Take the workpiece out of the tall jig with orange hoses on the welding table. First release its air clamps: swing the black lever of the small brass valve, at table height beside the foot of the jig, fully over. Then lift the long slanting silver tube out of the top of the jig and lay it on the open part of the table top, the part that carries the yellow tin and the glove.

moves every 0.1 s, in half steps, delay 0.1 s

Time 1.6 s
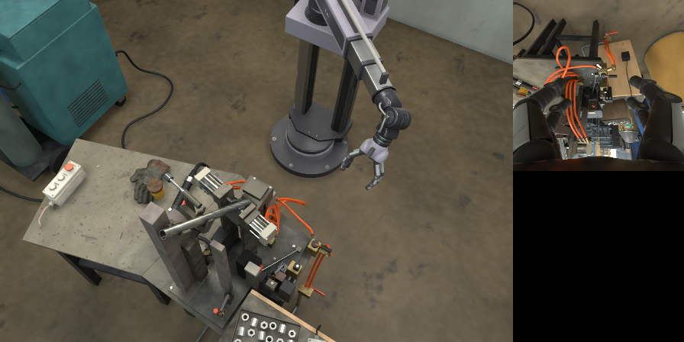C559 R581836446460584464572504430093t518445646i518554647m482554647r482446647e600784494

R439468418481510518500
R439466418481510518500
R437464417481508518500
R439464423482508517500
R444464427482508517500
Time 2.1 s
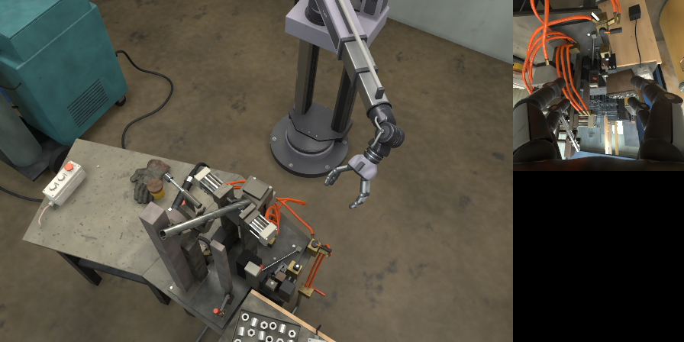C559 R562826422443568453565502424095t518445646i518555647m482555647r482445647e592784475

R453468437486506514500
R466476456488504511500
R478484474493502507500
hold
hold
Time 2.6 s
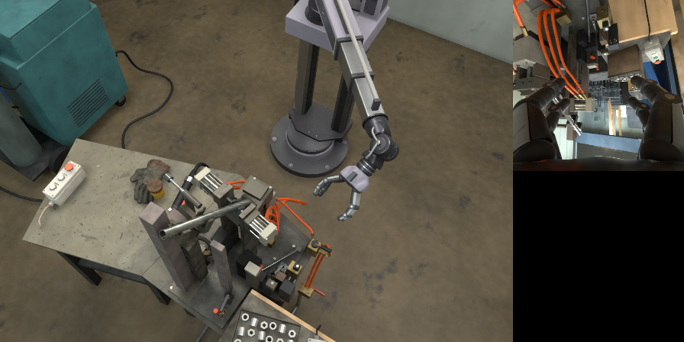C559 R553820411436559450562500421095t518445646i518556647m482556647r482445647e589784466

R500498500
hold
R500500500
R501506502
R501516502e500516500
R500528500e500526500
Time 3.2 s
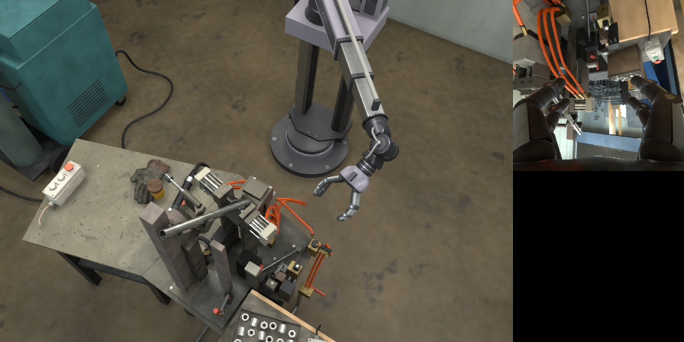C559 R553821411436558450562500421095t518445646i518556647m482556647r482445647e589786467

R502536499e500536500
R500546500e499540498
R500554500e498544497
R500554500e498544497
R500552500e498544497
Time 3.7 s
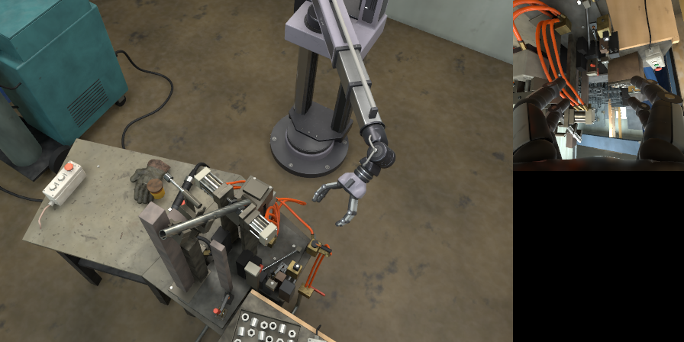C559 R553833411437560450562500421095t518445646i518556647m482556647r482445647e589797466

R500552500e499544498
R500550500e499544498
R500548500e499544498
R500552500e499544498
R500552500e499544498
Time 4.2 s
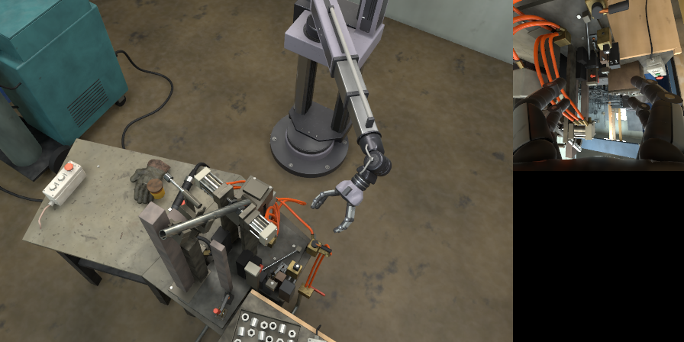C559 R553846411437560451562500421095t518445646i518556647m482556647r482445647e589809466

R500550500e499544498
R500548500e500544500
R500552500e499544498
R500550500e499544498
R500548500e500544500
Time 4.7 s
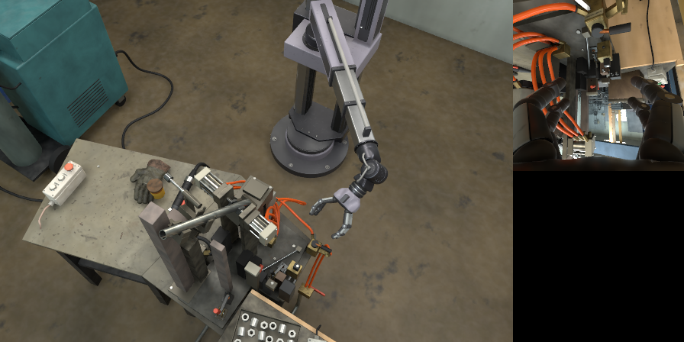C559 R553859411437560451562500421095t518445646i518556647m482556647r482445647e589822466

R500550500e499544498
R500550500e499544498
R500548500e499544498
R500546500e500544500
R500542500e503544501
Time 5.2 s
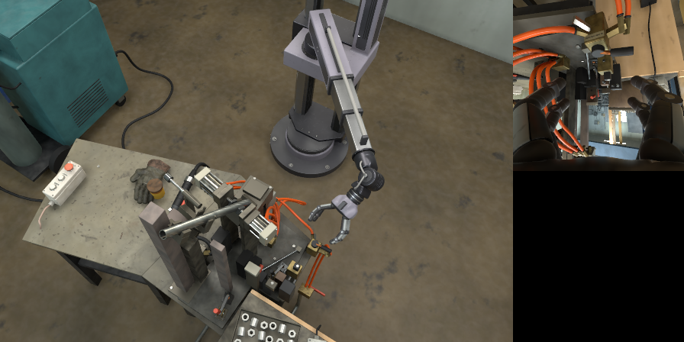C559 R553871411437559450562500421095t518445646i518556647m482556647r482445647e589834466

R500532500e503538501
R500520500e503522501
hold
hold
hold
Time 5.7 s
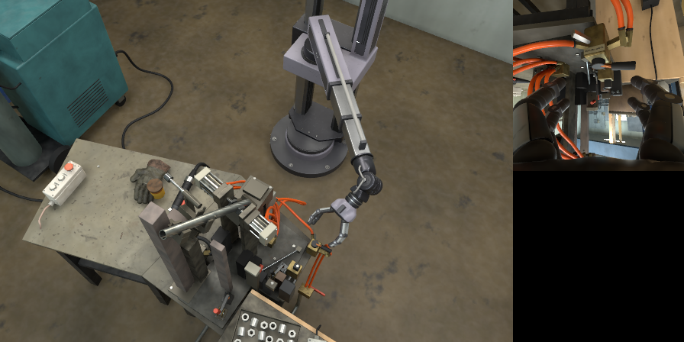C559 R553875411436558450562500421095t518445646i518556647m482556647r482445647e589840467

R491512489504500495500
R480522477508500490500
R472528468510500486500
R471530467512500485500
R472530468512500485500
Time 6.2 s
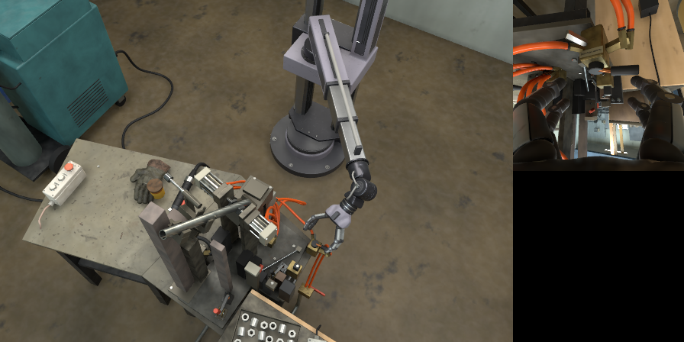C559 R548881405442568454562500421095t518445646i518556647m482556647r482445647e582839458

R476528475512500485500
R494518502508498490500
R511506527502494496500
R519500540500488500500
R517500537500484500500
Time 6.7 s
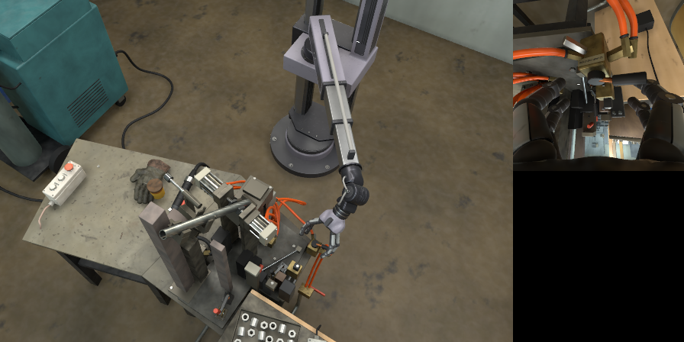C559 R548885407449574456565500424097t518445646i518557647m482556647r482445647e577839459

R512500533500484500500i500498500
R507500532500484500500
R499500532501482502500i500498500
R495500532501482502500i500498500
R489500531500484500500
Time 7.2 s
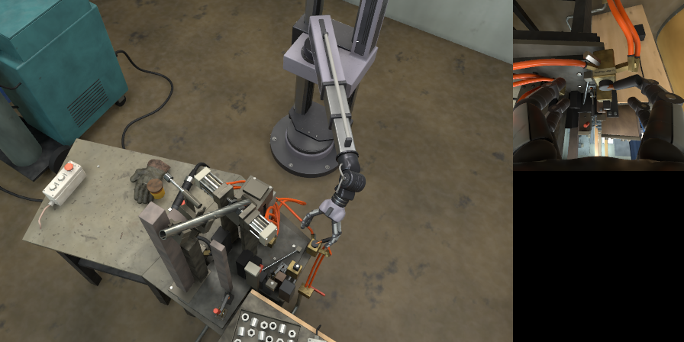C559 R549885415456574449576500435096t518445646i518557646m482556647r482445647e575839472

R485500532500484500500i500497500
R484500530500488500500
R483500525500492500500
R488500515
R498500504i500495501
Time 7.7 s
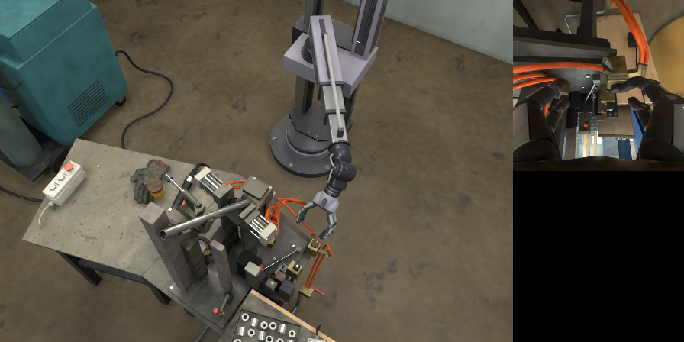C559 R546885421461574445582500442100t518445646i518560646m482556647r482445647e569839480

R511496491497500502500i500492501
R523492480495500503500i500491501
R518494483i500493501
R507496493i500501500
Ri500503500
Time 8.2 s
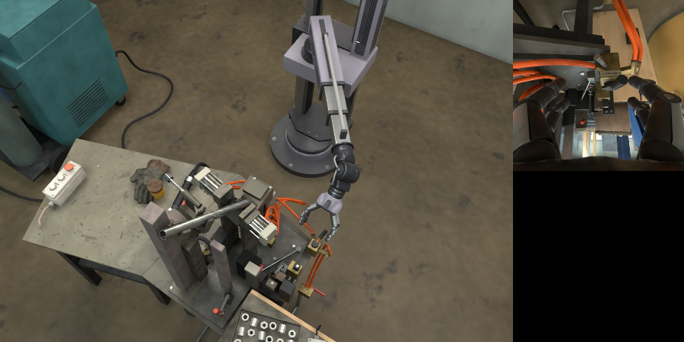C559 R549884419460572443581500442092t518444646i518552647m482556647r482445647e572840478

hold
hold
R500496500i500501500
R500490500
R500482500e500484500
R500476500e500478500
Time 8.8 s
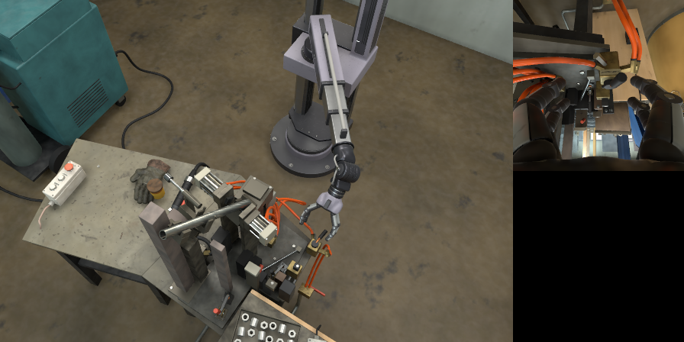C559 R549883419460572443582500442095t518445646i518555647m482556647r482445647e572838478

R500468500e500470500
R500462500e500464500
R500454500e501458502
R500450500e502458503
R500444500e503456505
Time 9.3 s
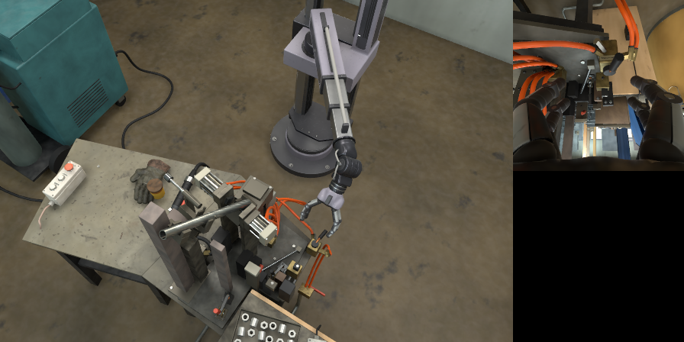C559 R549872419460572443581500442095t518445646i518555647m482556647r482445647e572827479

R500444500e503456505
R500446500e502456503
R502446499e501456502
R500448500e501456502
R500450500e498456501
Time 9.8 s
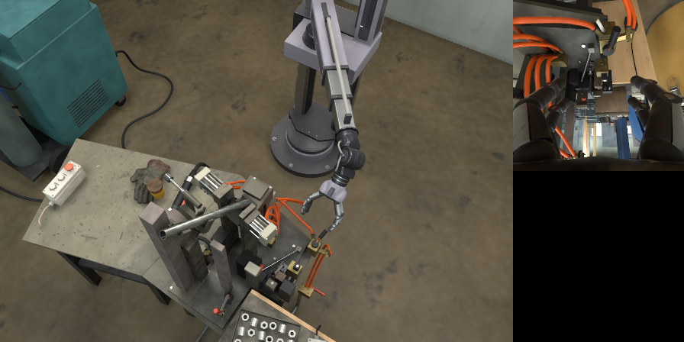C559 R549859419459570442581500442095t518445646i518555647m482556647r482445647e573814479

R500448500e499456503
R500448500e501456502
R500446500503500498500e499456503
R499446498e501456502
R500450500e500456500
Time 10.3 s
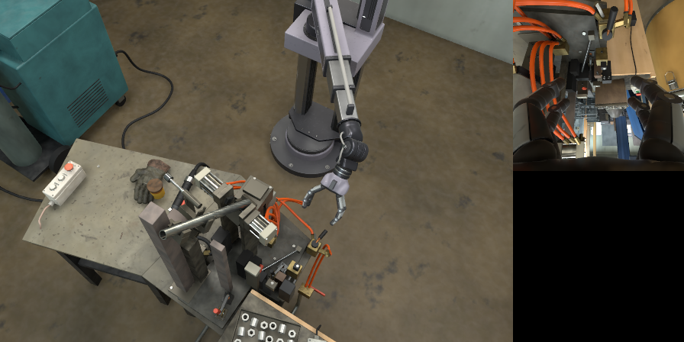C559 R549846419459570442582500442095t518445646i518555647m482556647r482445647e573802479

R500452500e498456501
R500448500e499456503
R500448500e499456503
R500448500e499456503
R500448500e501456502
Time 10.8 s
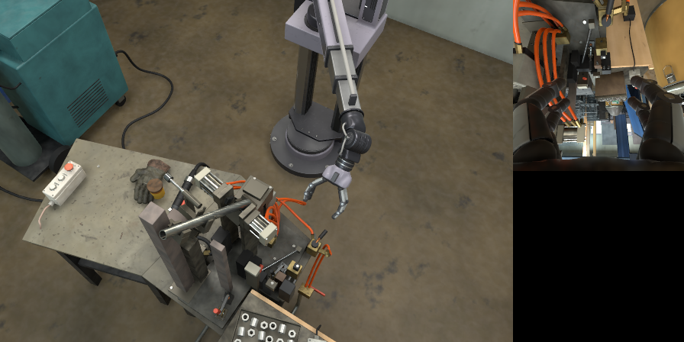C559 R549835419459570442582500442095t518445646i518555647m482556647r482445647e573792479

R500448500e501456502
R500448500e501456502
R500450500e499456503
R500450500e498456501
R500448500e499456503
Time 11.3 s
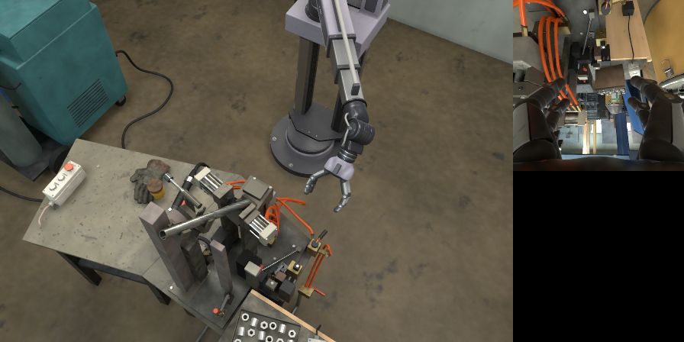C559 R549821419459570442582500442095t518445646i518555647m482556647r482445647e573777479

R500448500e501456502
R500448500e501456502
R500450500e500456500
R500450500e500456500
R500448500e501456502
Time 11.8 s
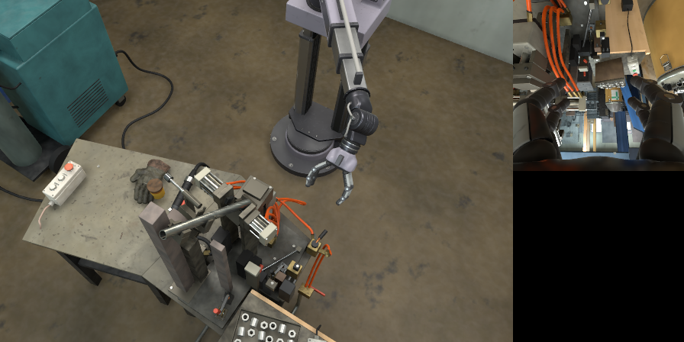C559 R549810419459570442582500442095t518445646i518555647m482556647r482445647e573767479

R500448500e501456502
R500450500e500456500
R500456500e499456498
R500462500e497456495
R500470500e498466497
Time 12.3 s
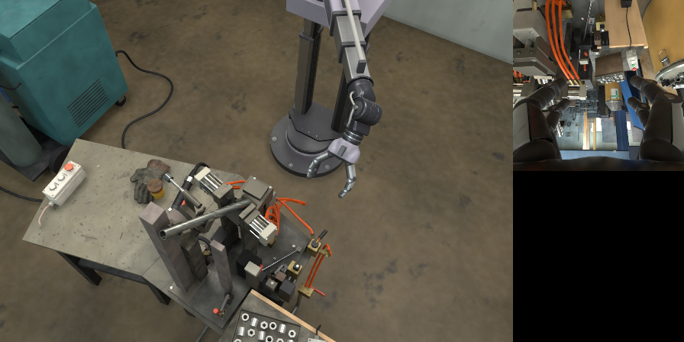C559 R549797419459571443582500442095t518445646i518555647m482556647r482445647e572752479

R500478500e499478498
R500488500e500488500
R500494500e500494500
hold
hold
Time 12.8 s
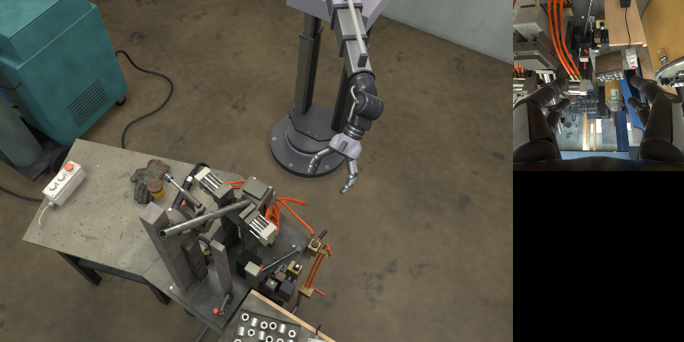C559 R549793419460572443582500442095t518445646i518555647m482556647r482445647e572749478

hold
R478500496t500505500i500496500m500496500r500504500
R450498490498502501500t500511500i500490500m500490500r500510500
R425498485498504501500t500512500i500489500m500489500r500511500
R409498482498506501500i500489500m500489500r500511500
R399498481498506501500t500504500i500488500m500488500r500512500
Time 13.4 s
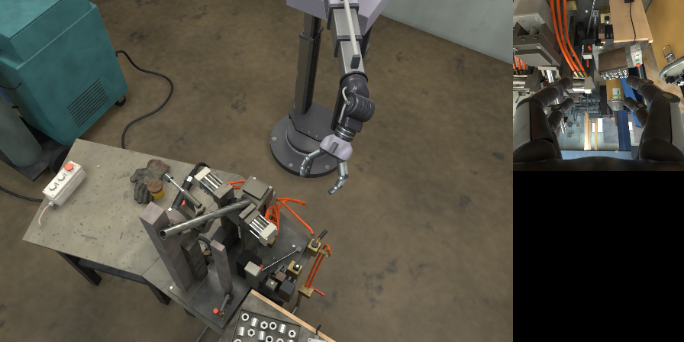C559 R537792416458571443580500440074t518456646i518546647m482546647r482454647e561749475

R397498479498506501500t500503500i500489500m500488500r500512500
R396496480497506502500t500505500i500495500m500495500r500505500
R395496479497506502500i500496500m500496500r500504500
R396496480498506501500t500505500
R397496479499506503500t500505500
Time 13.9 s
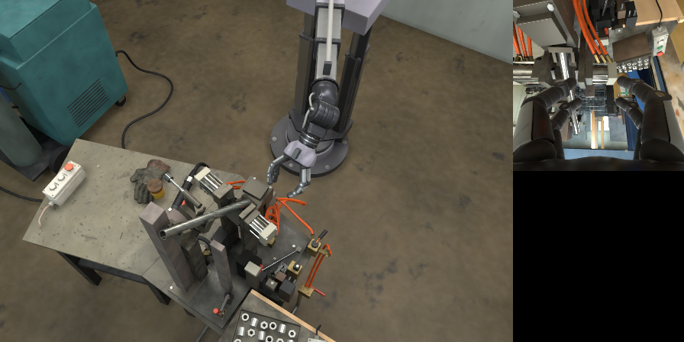C559 R508792411454570445577500436057t518462646i518535647m482535647r482465647e538749469

R395496479498506504500t500501500
R395496479498506501500t500506499i500490498m500490498r500510498
R402500476500506500500t500502500i500499500m500499500r500501500
R407502468502506499500t500505500i500494499m500494499r500506499
R421508461505504497500t500499501i500504501m500504501r500496501
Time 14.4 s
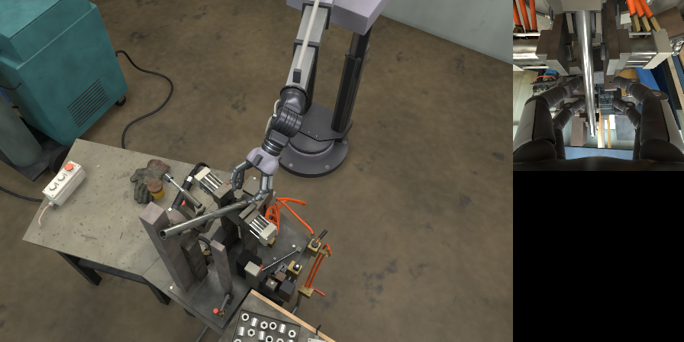C559 R480791404451569447573500432046t518468646i518529646m482530646r482470646e515749460

R436514458506502494500
R455514461507500493500t500498500
R468512471507500496500i500502500m500502500r500498500
R483506482503500498500
hold
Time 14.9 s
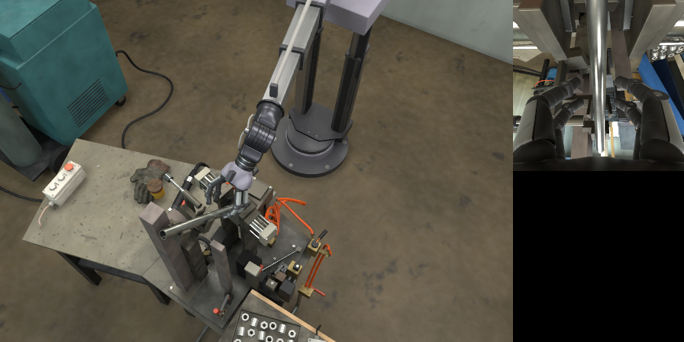C559 R467794395454574451573500431049t518467647i518532647m482532647r482468647e504749449

hold
hold
R496506493503500498500t500503500i500497500m500497500r500503500
R489510488504500495500t500505500i500495500m500495500r500505500
R488512486506500494500t500505500i500495500m500495500r500505500
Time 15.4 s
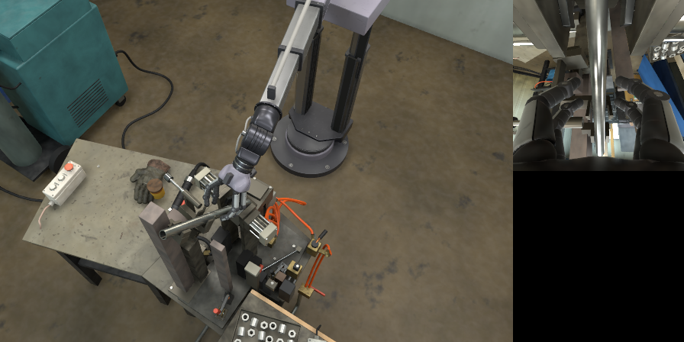C559 R466795394455576453573500431047t518468647i518531647m482532647r482468647e501749446

R491510489506500494500t500505500i500495500m500495500r500505500
R493506493t500505500i500495500m500495500r500505500
Rt500505500i500495500m500495500r500505500
Rt500505500i500495500m500495500r500505500
Rt500505500i500495500m500495500r500505500
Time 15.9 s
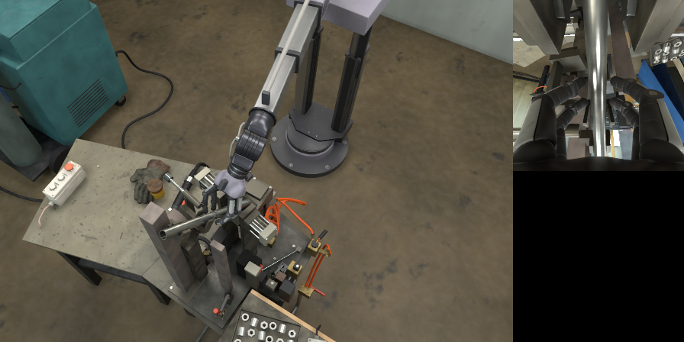C559 R464797392458578455573500431032t518476647i518524647m482524647r482476647e499749443

Rt500505500i500495500m500495500r500505500
Rt500505500i500495500m500495500r500505500
Rt500499500i500495500m500495500r500505500
Rt500503498i500495498m500495498r500505498
Rt500510496i500487495m500487495r500513495
Rt500516494i500479491m500479491r500521491
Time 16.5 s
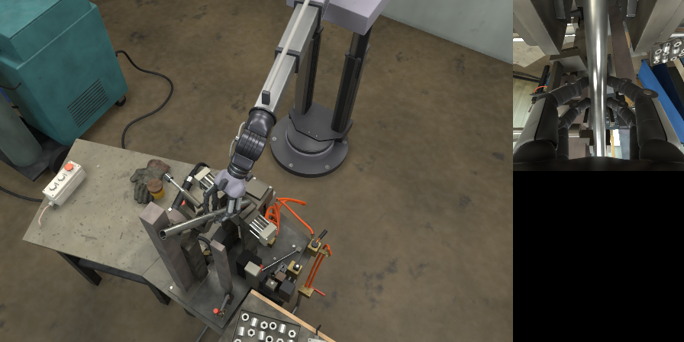C559 R464797392458578455573500431021t518481646i518518646m482518646r482481647e499749443

Rt500517494i500477490m500478490r500524490
Rm500478490r500523490
R503498501498500501500
R507490507494500506500
R513480513491500511500
R517472518487500513500
R519470521486500514500
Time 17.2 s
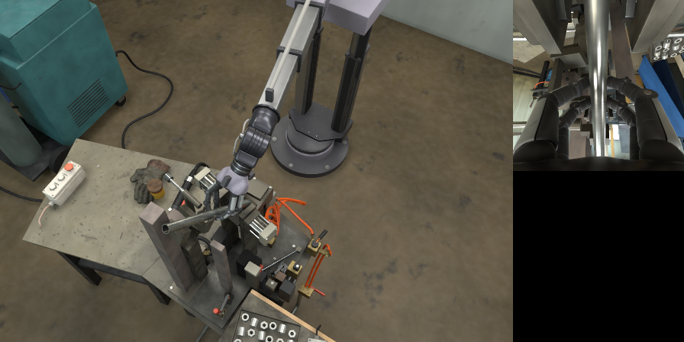C559 R466794394453573450573500431020t518482646i518518646m482518646r482482646e503749448

R523464523482500517500
R528456527481500518500
R531452532479500519500
R534448537477500520500
R547448548478500522500
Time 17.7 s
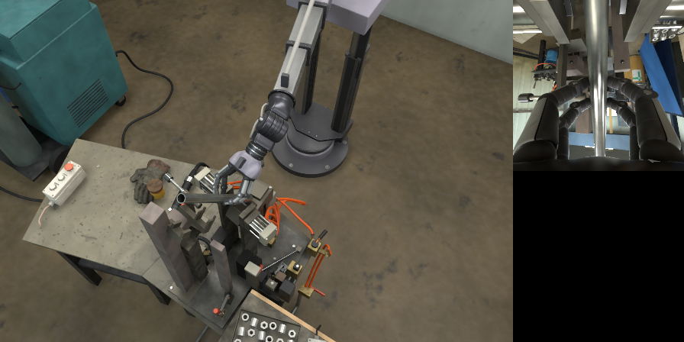C559 R472783400443557440572500431020t519482646i518518646m482518646r482482646e513748459

R556452559482500519500
R558472572488500511500
R554492584497500502500
R512508590501500494500
R469516590503502491500
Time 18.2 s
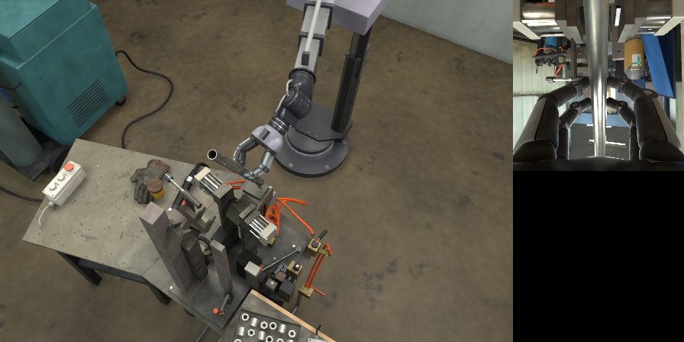C559 R485776421439545435572499431020t519482646i518518646m482518646r482482646e528748485

R436520584504502488500
R421520576504502488500
R414518574502502489500
R417518570502502489500
R413520568503502486500
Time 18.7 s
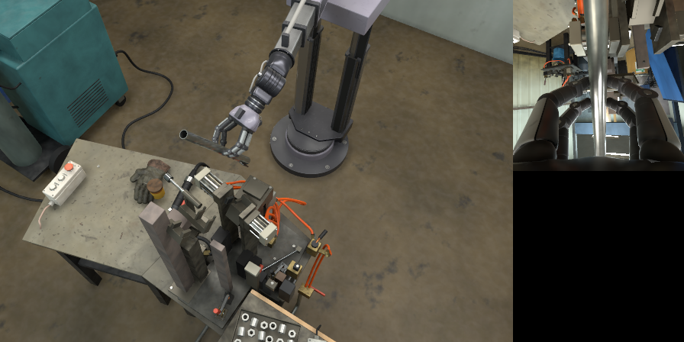C559 R465782442443554438571493430020t519482646i518518646m482518646r482482646e509749503

R407520562502502484500
R403520553502504482500
R399522543503504479500
R396522531502504477500
R392522521501506476500
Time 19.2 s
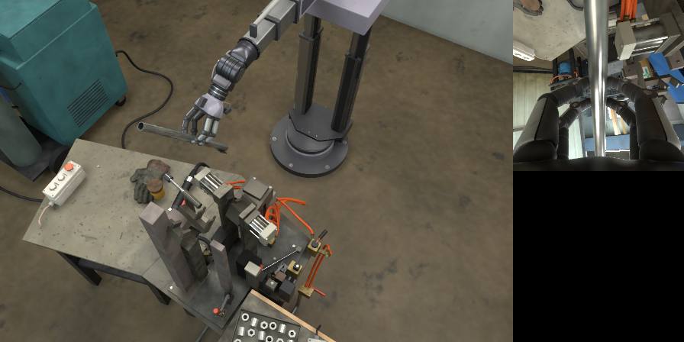C559 R438788455453565440567481428020t519482646i518518646m482518646r482482646e481748513

R393522509501506476500
R392522500499506474500
R391520488498508472500
R390518479497508471500
R393516473496508469500
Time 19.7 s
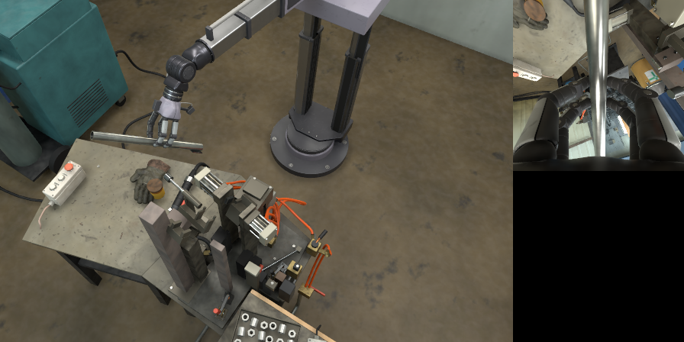C559 R409794454468575442555465424020t519482646i518518646m482518646r482482646e446748508

R391514469496508469500
R394510470497508471500
R390508468496508469500
R391506467496508469500
R392502468494508470500
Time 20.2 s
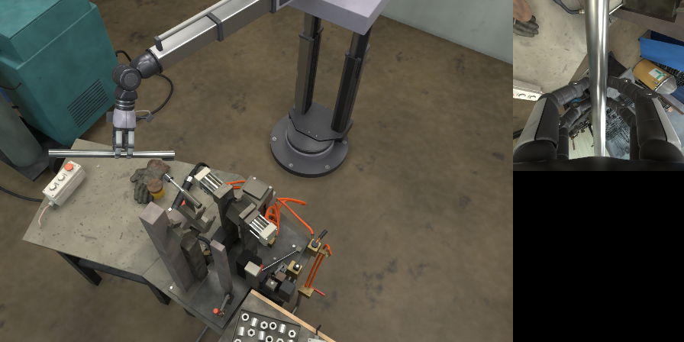C559 R379798445487580441536449422020t519482646i518518646m482518646r482482646e407748497

R392500468494508470500
R394498470497508471500
R395496469497508471500
R402492472497506473500
R423492479496506479500
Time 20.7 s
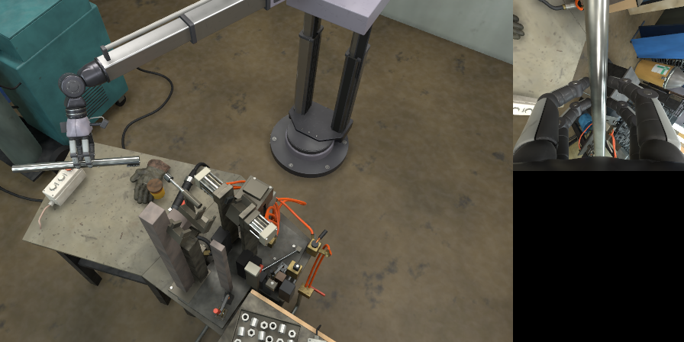C559 R354797436504579439516440422020t519482646i518518646m482518646r482482646e375748490

R451494487496504486500
R478496493
R492498498
hold
R501498502500502500500
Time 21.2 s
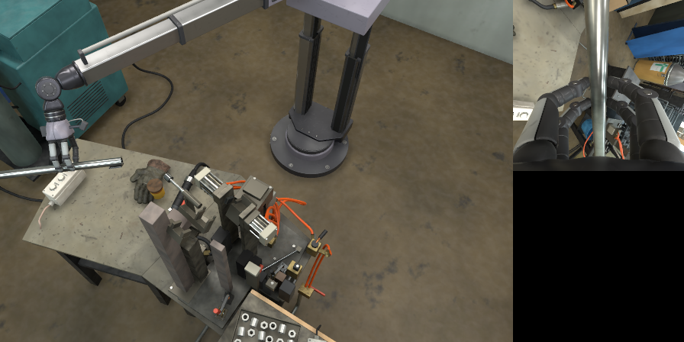C559 R344797434510578438509437423020t519482646i518518646m482518646r482482646e359749486

hold
R501498502
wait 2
R501500502
R501504502e498508501
R501512502e498516501
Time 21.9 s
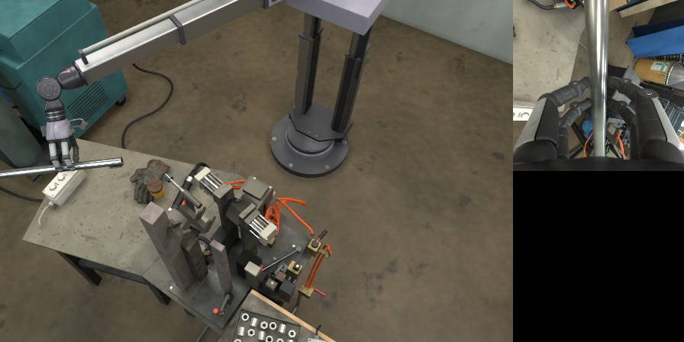C559 R344797434509578438508437423020t519482646i518518646m482518646r482482646e359749486

R500520500e498524501
R500528500e498532501
R501536502e498536501
R501542502e500542500
R501546502e499544498
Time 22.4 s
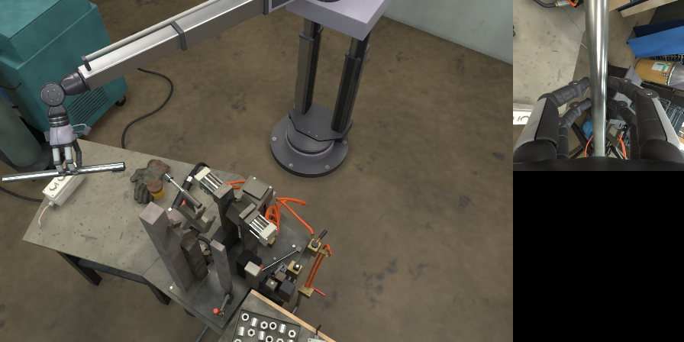C559 R344806434509578438508437423020t519482646i518518646m482518646r482482646e359758486

R500552500e498544494
R501554502e498544494
R501552502e498544497
R501548502e498544501
R500550500e497544499
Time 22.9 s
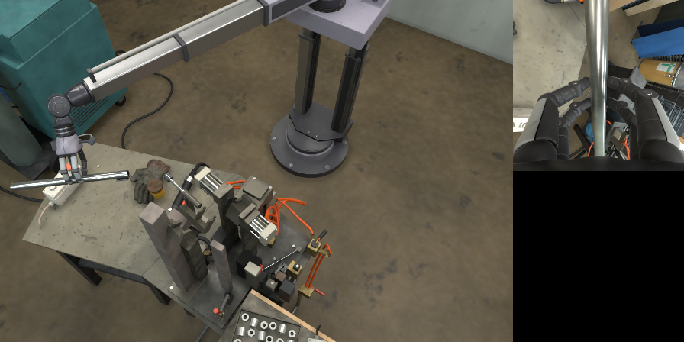C559 R344817434509579439508438422020t519482646i518518646m482518646r482482646e359768486

R498548501e497544499
R501548502e498544501
R501550502e499544498
R501552502e499544498
R501548502e498544501
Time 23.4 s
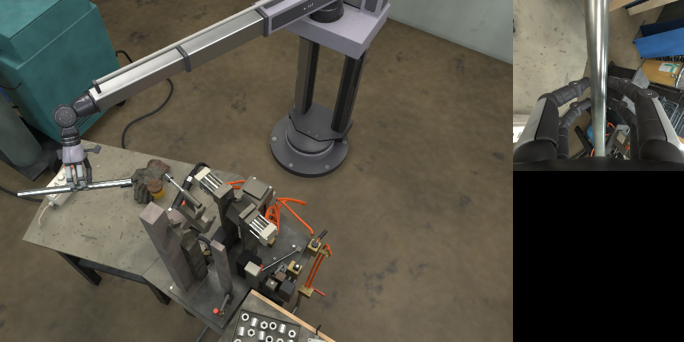C559 R344831434509579439508439422020t519482646i518518646m482518646r482482646e359783486

R501546502e498544501
R501548502e497544499
R500550500e499544498
R500550500e499544498
R501550502e499544498
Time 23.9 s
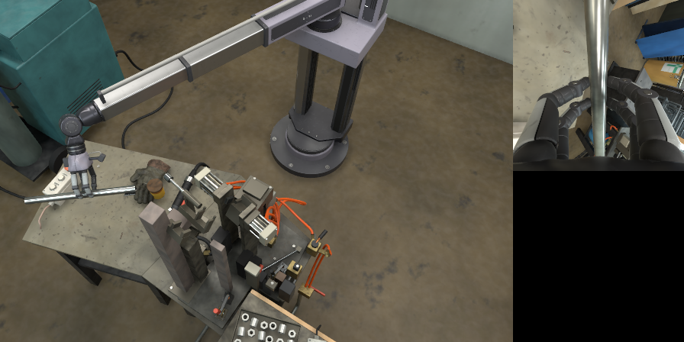C559 R344844434509579439508438422020t519482646i518518646m482518646r482482646e359795486

R501550502e498544501
R499550503e497544499
R500550500e497544499
R500548500e498544501
R501550502e499544498
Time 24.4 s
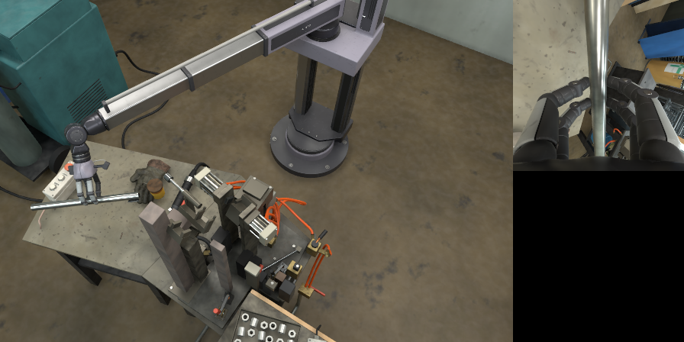C559 R344855434509579439508438422020t519482646i518518646m482518646r482482646e359805486

R499552503e499544498
R501552502e499544498
R500550500e499544498
R500548500e499542498
R501548502e498544501
